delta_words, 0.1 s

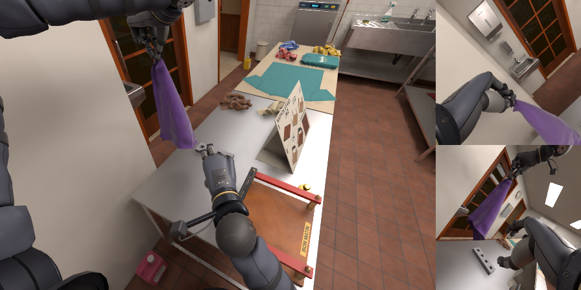R -26 402 315, -15 71 69, -15 -71 69, 58, tips 15 10 125, 24 83 126, 6 84 125, -10 40 66, -21 39 60. L -174 167 529, -23 95 21, 69 31 -65, 0, tips 16 -40 125, 25 -50 126, 6 -49 125, -10 -43 56, -22 -42 51. Base. Head 14 45. Camera 694, 0 71 71, 100 0 0

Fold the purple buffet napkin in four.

R right 0 open 1t500500500i500500500m500500500r500500499l500500500 L right 0t501486495i498507497m500505498r500500500l500500500 B500500500
